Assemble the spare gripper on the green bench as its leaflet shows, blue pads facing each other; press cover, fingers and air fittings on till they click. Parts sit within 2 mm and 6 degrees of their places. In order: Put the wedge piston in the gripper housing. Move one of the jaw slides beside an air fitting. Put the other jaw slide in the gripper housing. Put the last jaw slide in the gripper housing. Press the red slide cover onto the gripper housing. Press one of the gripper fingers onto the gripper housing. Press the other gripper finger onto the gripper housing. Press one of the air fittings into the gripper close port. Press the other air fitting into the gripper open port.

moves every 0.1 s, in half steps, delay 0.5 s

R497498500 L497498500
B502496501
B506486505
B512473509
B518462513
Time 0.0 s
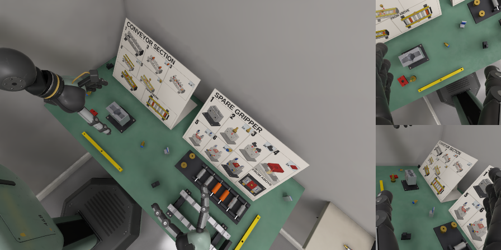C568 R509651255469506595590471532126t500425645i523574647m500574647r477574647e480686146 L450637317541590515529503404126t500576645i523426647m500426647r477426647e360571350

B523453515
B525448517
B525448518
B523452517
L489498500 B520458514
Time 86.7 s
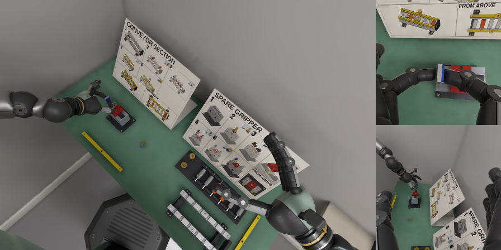C568 R540600270436507576572472563126t500425645i523574647m500574647r477574647e554635158 L437687353539571559573515433005t500514627i523423645m500491631r477413641e333612298

L497504500
L499506499
L500510497t500494497m500510495
L500512497
L497514497
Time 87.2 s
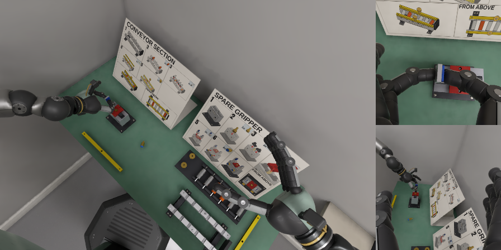C568 R540600270436507576572471563126t500425645i523574647m500574647r477574647e554635158 L437688353542571556575508434005t500514627i523423645m500491631r477413641e333612298

L497514497
L499512499
L499508499
L499504499
hold
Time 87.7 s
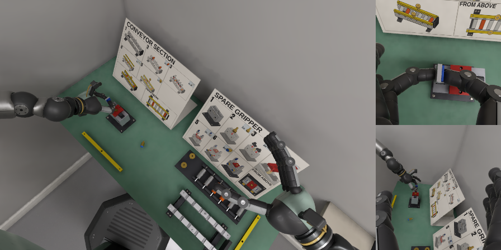C568 R540600270436507576572472563126t500425645i523574647m500574647r477574647e554635158 L437691353543571556575506434005t500514627i523423645m500491631r477413641e333613297

hold
hold
L499502499501500499500t500491494i500497499m500515491r500499499
L499508499t500486491m500522485
L497512497i500499500m500522484
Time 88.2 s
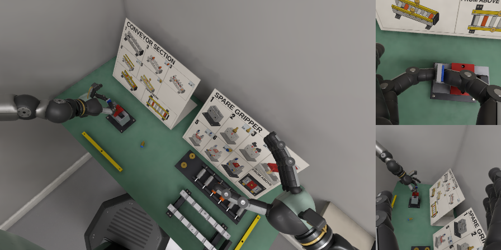C568 R540600270436507576572472563126t500425645i523574647m500574647r477574647e554635158 L437694353543571556575507434005t500513627i523423645m500491631r477413641e334614297

L499512499t500485490m500523484r500503501
L497516497r500504502
L497520497t500486491i500501501r500505503
L497522497r500505503
Lt500487493m500525482
L496512496
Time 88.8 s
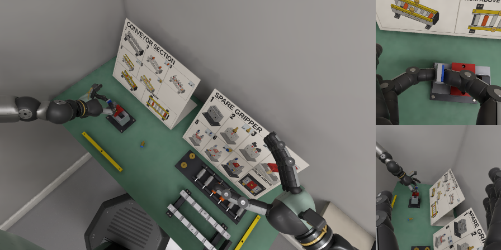C568 R540600270436507576572471563126t500425645i523574647m500574647r477574647e554635158 L437695354543570556575506435005t500513627i523420644m500491631r477412641e334615297

L496506496
L497502497
L497498497
hold
hold
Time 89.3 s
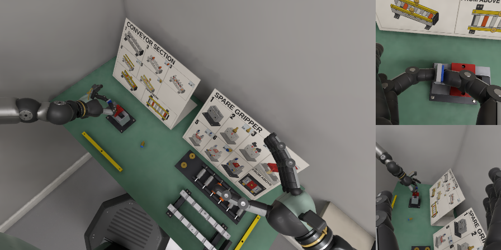C568 R540600270436506576572471563126t500425645i523574647m500574647r477574647e554635158 L437695353543570557576506435005t500513627i523422645m500491631r477419644e334615296

hold
L499498499
Lt500489494m500519487
L499500499t500496498m500507496
L499504499t500501500m500501500
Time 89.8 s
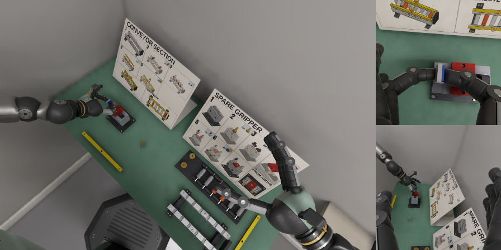C568 R540600270436507576572471563126t500425645i523574647m500574647r477574647e554635158 L437695353543571556575506434004t500513627i523422645m500491631r477420645e334615296

Lm500499500
Lt500501500
Lt500501500m500499500
Lt500504500m500497499
Lt500508501i500492496m500491499r500493496
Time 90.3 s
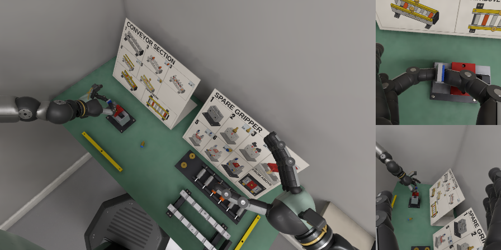C568 R540600270436507576572471563126t500425645i523574647m500574647r477574647e554635158 L437695353543570556575506435005t500514627i523422645m500491631r477420645e334615296

Lt500510502i500486492m500491499r500488493
Lt500510503i500483489m500494500r500484489
Lt500509503i500484489m500498500r500485489
Lt500508504i500488491
Ri500502499r500502499 Lt500507504r500493494
Ri500510496r500510496 Li500496497m500501500r500496497
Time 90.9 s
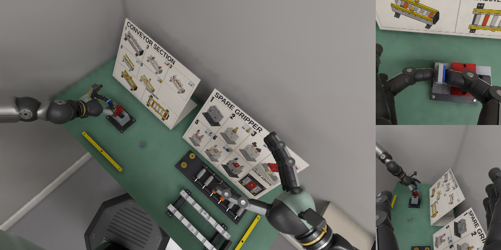C568 R540600270436507576572472563126t500425645i523574647m500574647r477574647e554635158 L437695354543571556575506435014t500517626i523418644m500485631r477417643e334615296

Ri500517491r500517491 Lt500506504
Ri500516491r500516491 Lt500505504i500499499
Ri500516490r500516490 Lt500505504
Ri500515489r500515489
Lt500504504
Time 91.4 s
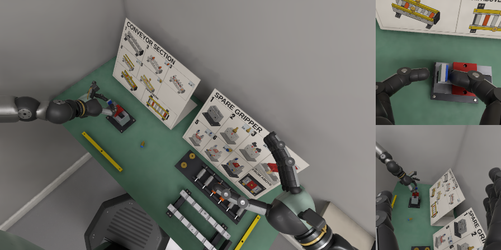C568 R540600270436507576572471563126t500425645i523574646m500574647r477574646e554635158 L436695354543570556575506435024t500523627i523399631m500481631r477400631e334615296

hold
Lt500504504
R508502497499502501500t500504500m500497500 L500498494500500500500t500510504m500495500
R523508494496508504500t500507500m500493500 L498488493t500515504m500492500
R548520488490516510500t500510500m500490500 L487476487501502501500t500515502
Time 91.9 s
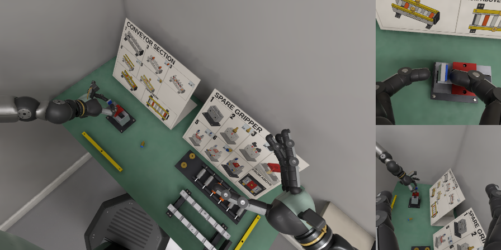C568 R540600270436507576572471563126t500424645i523598633m500574647r477598633e554635158 L436695354543570556575506435023t500523628i523398630m500482630r477398630e334615296

R579534479485526519500t500511500m500490500 L464466479504506507500t500505499
R597544472481534523500t500510500m500490500 L446470475509522520500t500496497
R599550470481538526500t500508500m500489500 L436484480519542538500t500493497
R600554474479538530500t500506499m500489499 L433496488523556551500t500493498
R596558479479536533500t500505499m500489499 L438502495521562553500
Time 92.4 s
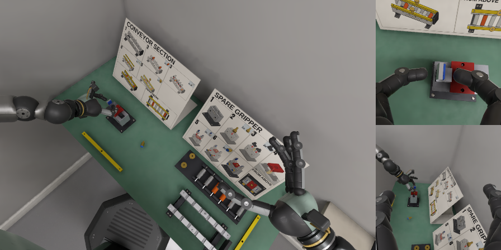C568 R544602270439507579575475561122t500429645i523602629m500569647r477602629e553635158 L436693353543571556575506434036t500531632i523398629m500477631r477398630e333614296

R596562481479538533500t500506499m500490499 L442504502518564553500
R594570483479540533500t500507500m500489495 L445508508516564552500t500499500
R587572484479538530500t500508500m500489491 L449510512514566549500
R583574486478540529500t500509500m500488487 L454510519512568548500e507486513
R580578489479542524500t500509497m500490488 L459514525508568547500
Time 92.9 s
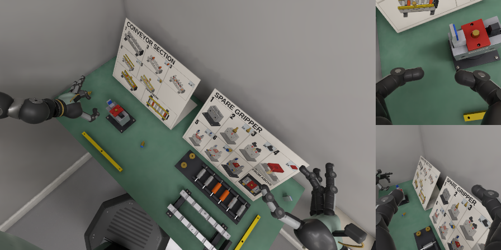C568 R571616263465510593594506535093t500441645i523602629m500552647r477602629e545637151 L421689348539576553542536417037t500529629i523398629m500474631r477398630e324602293

R578584492479544519500t500509494m500490493 L465516530506570545500
R571588496480546514500t500509491m500497497 L472518534504572542500
R566594497479548510500t500509488m500497499 L477520539502574541500
R561596498477548506500t500510488m500498499e473526519 L484522540499574538500
R555596501477548500500t500510492m500498500e471530525 L488524541499574535500
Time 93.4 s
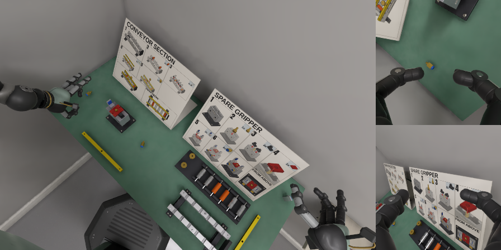C568 R597636259496524597592538495066t500451645i523602629m500534636r477602629e541639150 L407692352530586542465551422036t500528629i523398629m500474631r477398630e322595293

R548602502476548496500t500505500m500496499 L492524543496574533500
R542606502472546492500t500504503i500497503m500486495r500497503 L495526543492576531500
R535606504469546489500t500496501i500501500m500499500r500501500e463538550 L498530542489576528500e582512557
R528608505467544488500t500500498m500503501e468532553 L501534542488576524500e593508556
R521604504467540488500t500503497m500506502e483526555 L503534540486572520500
